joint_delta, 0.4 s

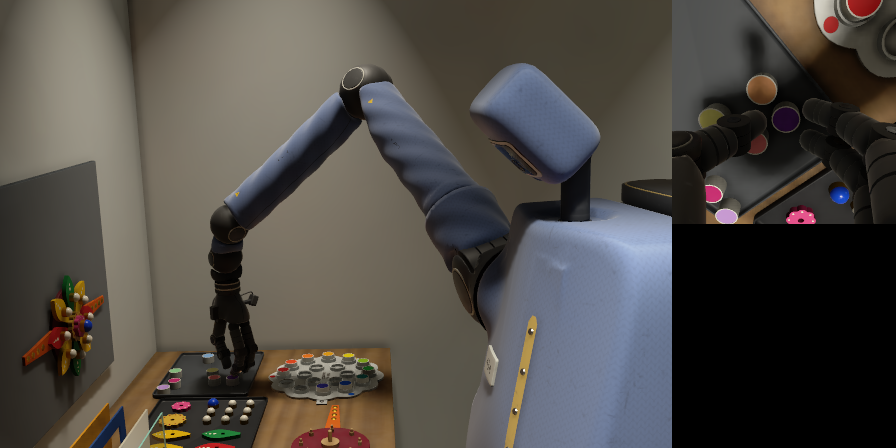R joints -16 128 -27 102 -38 27 -12, 524 -810 54, -1 -1 -100, -55 84 0, 30, tips 0 -27 176, 15 26 178, -15 26 178. Torso joints 572. Base. Camera 522 941 707, -14 -97 -18, -99 15 -4

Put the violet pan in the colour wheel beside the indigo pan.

R494499506497502496497499t500500500i500500500m500500500
